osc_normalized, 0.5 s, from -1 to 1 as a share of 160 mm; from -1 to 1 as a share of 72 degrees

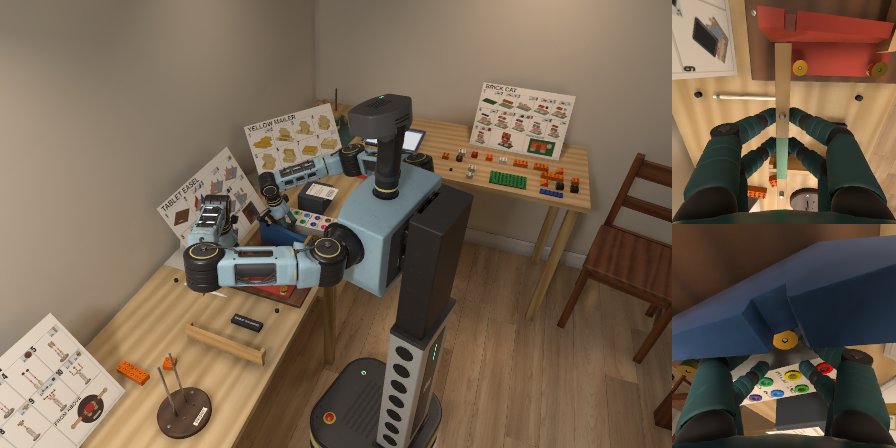R 541 -145 53, -4 -26 -97, 99 -14 0, 33, tips 19 -24 132, 19 25 131, -19 25 131, -19 -25 131. L 484 201 162, 4 1 -100, -97 -26 -4, 5, tips 19 9 130, 19 -12 131, -19 -12 130, -19 9 130. Base. Camera -407 903 1212, 43 -64 -64, -82 -57 1

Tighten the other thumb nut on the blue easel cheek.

[0.003, -0.001, -0.004, 0.002, -0.002, 0.010, 0.70, 0.000, 0.054, 0.000, 0.000, -0.044, -0.002, 0.000, -0.053, 0.000, 0.000, 0.055, 0.001, 0.000, 0.000, 0.000, 0.000, 0.000, 0.000, 1.00, 0.008, 0.000, 0.000, 0.000, 0.000, 0.000, 0.000, 0.000, 0.000, 0.000, 0.000, -0.006, 0.000, 0.000, 0.000]
